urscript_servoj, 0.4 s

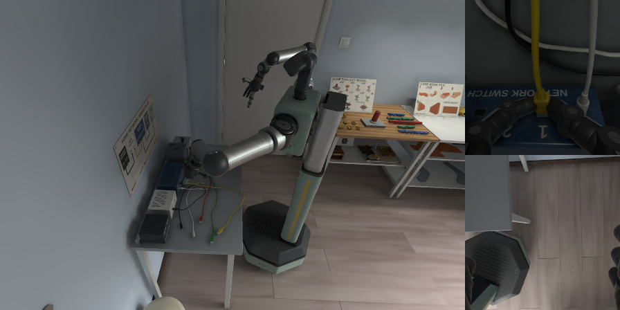R joints -9 119 33 140 -64 21 -134, 411 -276 310, 30 13 -95, 43 -91 1, 126, tips 0 -75 145, 23 74 147, 0 74 147, -23 74 147. L joints 98 67 -121 118 -53 -31 58, 524 369 52, 44 11 -89, -26 97 -1, 7, tips 0 13 144, 23 -78 145, 0 -12 146, -23 -82 144. Torso joints 675. Base. Camera -70 1124 1016, 29 -72 -63, -91 -41 5
servoj([-0.1521, 2.0712, 0.5763, 2.4516, -1.1211, 0.3723, -2.3308]) # right
rq_move(0) # right
set_thumb([0.000, -0.075, 0.145]) # right
set_index([0.023, 0.074, 0.147]) # right
set_middle([0.000, 0.074, 0.147]) # right
set_ring([-0.023, 0.074, 0.147]) # right
servoj([1.7086, 1.1752, -2.1095, 2.0525, -0.9277, -0.5435, 1.0112]) # left
rq_move(240) # left
set_thumb([0.000, 0.013, 0.144]) # left
set_index([0.023, -0.078, 0.145]) # left
set_middle([0.000, -0.012, 0.146]) # left
set_ring([-0.023, -0.082, 0.144]) # left
set_torso([0.675])
set_base([0.000, 0.000, 0.0000])

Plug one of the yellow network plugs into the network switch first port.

servoj([-0.1614, 2.0783, 0.5774, 2.4453, -1.1152, 0.3708, -2.3313]) # right
servoj([1.6996, 1.1532, -2.0983, 1.9858, -0.9079, -0.5103, 0.9750]) # left
rq_move(255) # left
set_thumb([0.000, -0.019, 0.124]) # left
set_index([0.023, -0.079, 0.145]) # left
set_middle([0.000, 0.035, 0.109]) # left
set_base([0.000, 0.000, 0.0002])
